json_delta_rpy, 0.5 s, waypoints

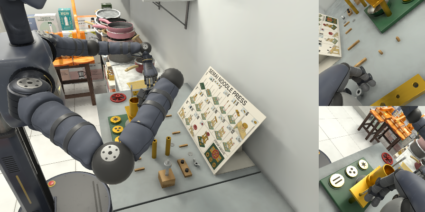R 429 -196 203, 0 1 -100, -32 95 1, 22, tips 15 28 124, 24 66 126, 6 65 126, -10 40 66, -21 39 59. L 576 275 47, 0 1 -100, 2 100 1, 62, tips 15 -8 124, 23 -86 125, 6 -85 125, -10 -40 66, -21 -39 59. Base. Camera 224 -850 726, 29 76 -57, 94 -34 4

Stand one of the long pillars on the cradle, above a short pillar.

{"right": {"position": {"x": 18.6, "y": -37.9, "z": -80.0}, "rotation": {"roll": -0.6, "pitch": 0.0, "yaw": 1.8}, "grip": 0.24, "thumb": {"thumb_x": -0.1, "thumb_y": 0.1, "thumb_z": 0.7}, "index": {"index_x": 0.0, "index_y": -0.1, "index_z": 0.0}, "middle": {"middle_x": 0.0, "middle_y": -0.1, "middle_z": 0.0}, "ring": {"ring_x": -0.1, "ring_y": 0.3, "ring_z": -0.2}, "little": {"little_x": 0.4, "little_y": 0.2, "little_z": -0.7}}, "left": {"position": {"x": 0.2, "y": 0.2, "z": -0.8}, "rotation": {"roll": 0.1, "pitch": 0.1, "yaw": -0.1}, "grip": 0.64, "thumb": {"thumb_x": 0.0, "thumb_y": 0.3, "thumb_z": 0.0}, "middle": {"middle_x": 0.0, "middle_y": -0.1, "middle_z": 0.0}, "ring": {"ring_x": 0.0, "ring_y": -0.1, "ring_z": 0.0}, "little": {"little_x": -0.2, "little_y": -0.5, "little_z": -0.3}}}
